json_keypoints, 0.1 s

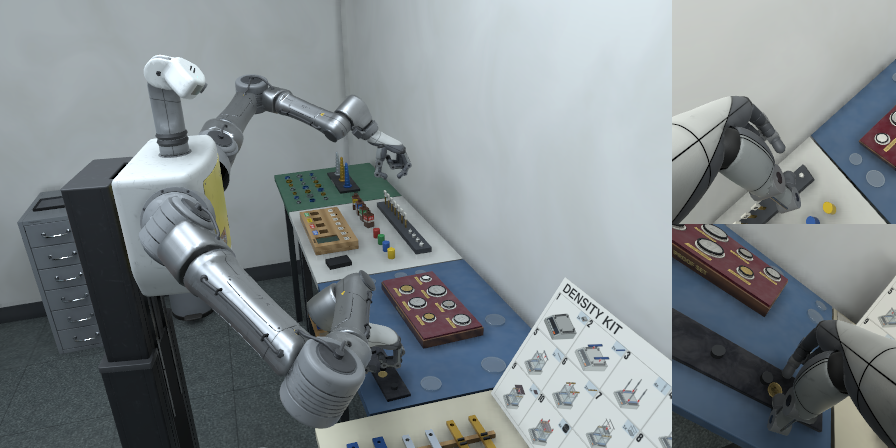R 461 -136 26, 2 4 -100, 99 15 3, 12, tips 16 31 123, 18 71 124, 7 47 80, -11 43 71. L 580 410 292, 0 0 -100, -100 2 0, 14, tips 16 -29 123, 18 -72 124, 7 -47 80, -11 -44 71. Base. Camera 335 -1167 851, 4 91 -40, 100 -7 -6
{"right": {"points": [458.4, -141.4, 146.0, 445.4, -138.8, 25.6, 476.9, -134.1, 26.6], "thumb": [16.4, 30.8, 122.8], "index": [17.8, 70.6, 123.9], "middle": [7.0, 47.1, 80.1], "ring": [-10.7, 43.5, 71.0]}, "left": {"points": [580.3, 410.6, 412.3, 563.2, 410.5, 292.3, 597.6, 409.8, 292.3], "thumb": [16.1, -29.1, 122.6], "index": [17.5, -72.4, 124.0], "middle": [7.2, -47.0, 79.8], "ring": [-10.6, -43.6, 71.1]}, "base": [0.0, 0.0, 0.000]}

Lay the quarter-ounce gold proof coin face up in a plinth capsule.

{"right": {"points": [458.8, -140.2, 134.5, 445.8, -137.7, 14.2, 477.5, -132.9, 15.1], "thumb": [16.2, 30.9, 122.8], "index": [17.8, 70.3, 123.9], "middle": [6.9, 47.2, 79.9], "ring": [-10.7, 43.2, 70.7]}, "left": {"points": [580.1, 410.5, 412.3, 563.1, 410.4, 292.3, 597.6, 409.7, 292.3], "thumb": [16.4, -29.9, 122.5], "index": [17.3, -72.3, 124.0], "middle": [7.2, -47.1, 79.9], "ring": [-10.6, -43.6, 71.2]}, "base": [-0.1, 0.0, 0.000]}
